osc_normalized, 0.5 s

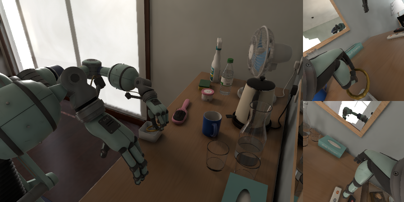R 584 83 1030, 0 0 -100, 100 0 0, 96, tips 15 -12 123, 21 106 124, 4 106 125, -13 107 122. L 491 443 837, 31 -24 -92, -82 41 -39, 0, tips 17 -36 106, 19 -54 108, 7 -45 63, -11 -43 56. Camera 845 -227 1445, -43 74 -52, 87 50 -1

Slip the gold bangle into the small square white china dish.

[-0.001, 0.000, 0.000, 0.000, 0.000, 0.000, -1.00, 0.000, 0.000, 0.000, 0.000, 0.000, 0.000, 0.000, 0.000, 0.000, 0.000, 0.000, 0.000, -0.236, 0.194, 0.001, -0.089, -0.126, -0.092, 0.99, 0.000, 0.000, 0.000, 0.000, 0.000, 0.000, 0.000, 0.000, 0.000, 0.000, 0.000, 0.000]
